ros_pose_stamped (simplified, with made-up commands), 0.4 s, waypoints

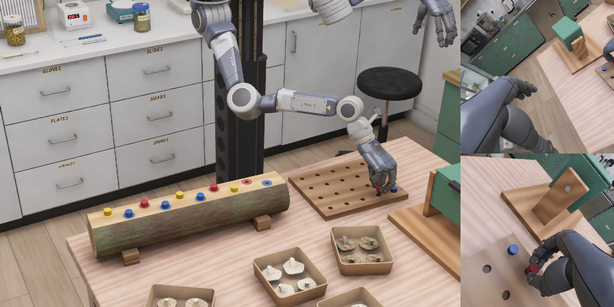R 645 30 909, 0 0 -100, 96 29 0, 12, tips 16 33 124, 23 60 125, 7 60 125, -10 40 62, -21 39 56. L 459 320 1236, 0 0 -100, -100 0 0, 96, tips 15 12 123, 21 -106 124, 4 -106 125, -13 -107 122, -28 -104 102. Base. Camera 1801 -1053 1915, -76 40 -51, 47 88 -1
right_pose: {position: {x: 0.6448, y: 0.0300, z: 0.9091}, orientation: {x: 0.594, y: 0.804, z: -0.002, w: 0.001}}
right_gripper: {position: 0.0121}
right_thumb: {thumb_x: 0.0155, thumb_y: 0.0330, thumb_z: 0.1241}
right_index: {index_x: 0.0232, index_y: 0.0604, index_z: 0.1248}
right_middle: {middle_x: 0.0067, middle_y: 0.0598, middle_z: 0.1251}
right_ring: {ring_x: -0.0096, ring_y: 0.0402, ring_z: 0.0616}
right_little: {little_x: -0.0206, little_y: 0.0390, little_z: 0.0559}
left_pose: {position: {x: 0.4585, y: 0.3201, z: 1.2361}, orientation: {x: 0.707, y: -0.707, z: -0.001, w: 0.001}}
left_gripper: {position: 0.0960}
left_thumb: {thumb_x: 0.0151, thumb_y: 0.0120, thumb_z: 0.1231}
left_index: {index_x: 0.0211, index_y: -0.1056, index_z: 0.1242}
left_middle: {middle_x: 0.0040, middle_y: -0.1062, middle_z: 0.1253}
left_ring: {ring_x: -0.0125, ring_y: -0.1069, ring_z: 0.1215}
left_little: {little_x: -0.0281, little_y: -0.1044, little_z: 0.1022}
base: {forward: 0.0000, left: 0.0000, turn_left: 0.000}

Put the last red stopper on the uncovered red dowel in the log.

right_pose: {position: {x: 0.6363, y: 0.0017, z: 0.9848}, orientation: {x: 0.595, y: 0.804, z: -0.001, w: 0.001}}
right_gripper: {position: 0.0000}
right_thumb: {thumb_x: 0.0157, thumb_y: 0.0388, thumb_z: 0.1226}
right_index: {index_x: 0.0227, index_y: 0.0581, index_z: 0.1242}
right_middle: {middle_x: 0.0062, middle_y: 0.0571, middle_z: 0.1243}
right_ring: {ring_x: -0.0096, ring_y: 0.0402, ring_z: 0.0592}
right_little: {little_x: -0.0207, little_y: 0.0395, little_z: 0.0537}
left_pose: {position: {x: 0.4582, y: 0.3197, z: 1.2365}, orientation: {x: 0.708, y: -0.707, z: -0.001, w: 0.000}}
base: {forward: -0.0001, left: 0.0006, turn_left: 0.000}
